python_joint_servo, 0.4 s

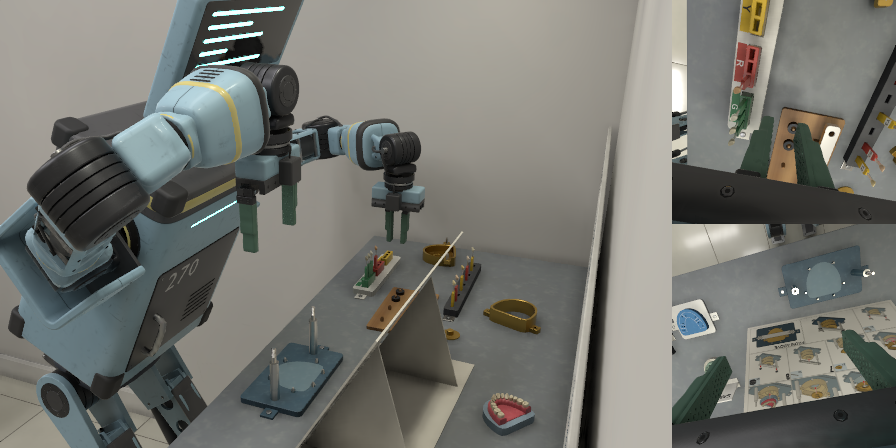R joints 152 37 -85 116 -51 100 -96, 340 -135 334, 0 0 -100, 0 100 0, 110. L joints 94 88 -62 125 -86 97 129, 361 423 126, 0 1 -100, 100 2 0, 22. Torso joints 423. Base. Camera 795 -964 693, -36 86 -35, 92 39 0
right.servo_j([2.656, 0.652, -1.489, 2.024, -0.888, 1.746, -1.683])
right.gripper.move(0.110)
left.servo_j([1.645, 1.530, -1.075, 2.186, -1.508, 1.694, 2.243])
left.gripper.move(0.022)
torso.move(0.423)
base.move(0.000, 0.000, 0.000)

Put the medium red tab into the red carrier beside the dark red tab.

right.servo_j([2.654, 0.652, -1.490, 2.024, -0.889, 1.745, -1.683])
left.servo_j([1.741, 1.215, -1.137, 1.902, -1.601, 1.781, 2.246])
